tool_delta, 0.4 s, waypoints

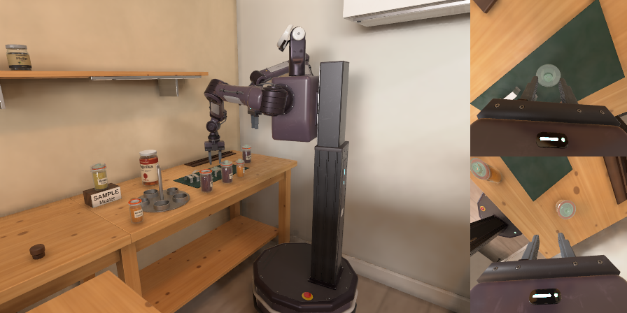R 109 259 1704, 0 100 1, -32 0 95, 38. L -127 439 1592, 0 100 0, 99 0 13, 43. Base. Camera 494, -1 25 97, 100 3 0

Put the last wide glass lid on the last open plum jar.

R500500500 L500499526499500500500 B500500500
